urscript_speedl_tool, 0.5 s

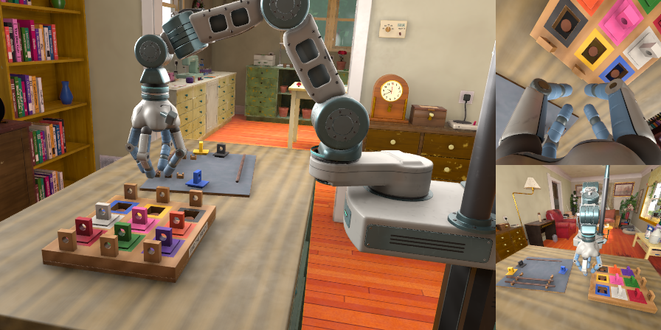R -200 295 916, -1 100 0, -97 -1 24, 37, tips 0 -28 157, 28 0 157, 0 28 157, -28 0 157. Base. Camera 396, 1 29 96, 100 -4 0

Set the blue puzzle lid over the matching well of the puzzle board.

speedl(in_tool([-0.224, -0.055, 0.002, 0.00, 0.00, 0.08]), a=5)
rq_move(196)
set_thumb([0.000, 0.000, 0.000])
set_index([0.000, 0.000, 0.000])
set_middle([0.000, 0.000, 0.000])
set_ring([0.000, 0.000, 0.000])
set_base([0.000, 0.000, 0.000])
